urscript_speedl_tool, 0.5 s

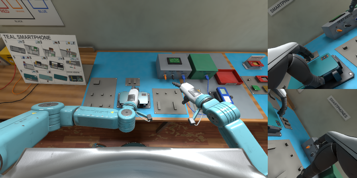R 239 481 277, -1 91 42, -41 -39 83, 71, tips 15 -12 123, 16 105 124, 6 44 74. L 20 536 273, 20 92 33, 6 33 -94, 67, tips 16 -8 125, 21 -90 126, 4 -90 125. Base. Head 0 58. Camera 587, 0 85 53, 100 0 0

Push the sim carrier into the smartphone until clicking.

speedl(in_tool([0.000, 0.000, 0.000, 0.00, 0.00, 0.00]), a=5) # right
rq_move(66) # right
set_thumb([0.000, 0.000, 0.000]) # right
set_index([0.000, 0.000, 0.000]) # right
set_middle([0.000, 0.000, 0.000]) # right
speedl(in_tool([0.001, 0.024, -0.014, 0.00, 0.00, 0.00]), a=5) # left
rq_move(74) # left
set_thumb([-0.002, 0.015, 0.000]) # left
set_index([0.000, 0.000, 0.000]) # left
set_middle([0.000, 0.000, 0.000]) # left
set_base([0.000, 0.000, 0.000])
set_head([0.00, 0.00])
